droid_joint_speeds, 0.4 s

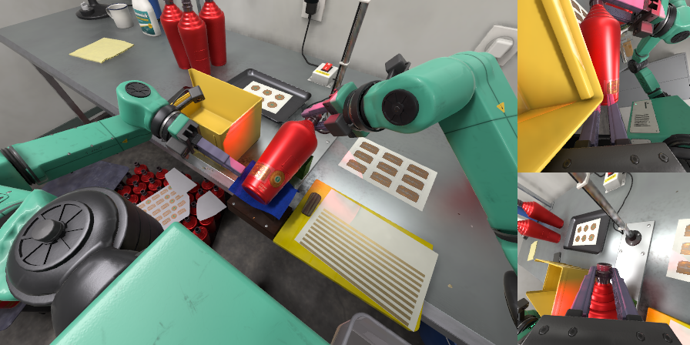R joints 70 13 -54 91 -118 74 67, 471 157 115, 38 61 -69, 11 -77 -62, 28. L joints 96 121 -113 120 -30 77 -27, 286 219 88, 13 -93 -34, -23 -37 90, 12. Torso joints 691. Camera 112 45 414, 48 34 -81, 58 -81 0

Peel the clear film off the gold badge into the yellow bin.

[0.00, 0.00, 0.00, 0.00, 0.00, 0.00, 0.00, 1.00, 0.10, -0.04, -0.08, 0.06, -0.04, -0.10, 0.08, 0.85, 0.000]
